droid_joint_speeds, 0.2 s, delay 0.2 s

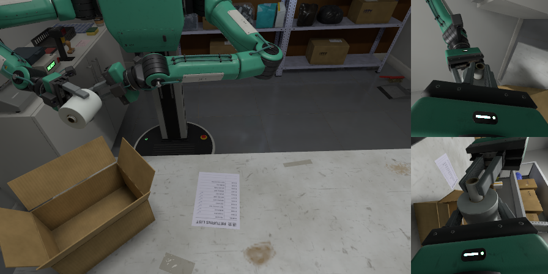R joints 96 56 -114 114 43 9 128, 605 -101 307, 43 88 -20, 4 21 98, 75. L joints 69 32 -74 106 103 -32 55, 548 -94 310, 4 -94 -33, 5 33 -94, 22. Torso joints 643. Camera 1160 249 698, -73 -2 -69, 1 100 -3

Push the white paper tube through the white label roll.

[0.01, 0.01, 0.00, 0.01, 0.00, 0.00, 0.00, 0.41, 0.00, 0.00, 0.00, 0.00, 0.00, 0.00, 0.00, 0.84, 0.000]
